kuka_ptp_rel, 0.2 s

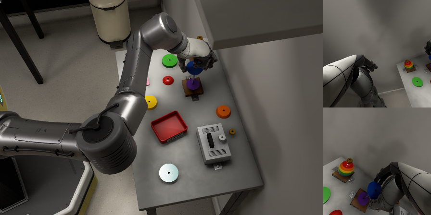R joints 99 68 -92 108 68 -71 85, 723 -266 127, 1 0 -100, 95 -30 1, 50, tips 13 18 134, 26 84 135, 7 84 135, -11 45 64. L joints 107 40 -62 92 77 -97 74, 675 4 312, 0 0 -100, -100 0 0, 104, tips 9 10 133, 25 -112 135, 7 -113 135, -11 -113 131. Torso joints 565. Base. Camera 338 -782 969, 23 45 -87, 88 -47 -1

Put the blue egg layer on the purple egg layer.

R: PTP_REL {A1 -0.23, A2 -0.05, A3 -0.05, A4 0.11, A5 -0.28, A6 0.09, A7 0.23}
R: GRIP(35.4)
R: SET_thumb({thumb_x 0.0, thumb_y 0.9, thumb_z 0.0})
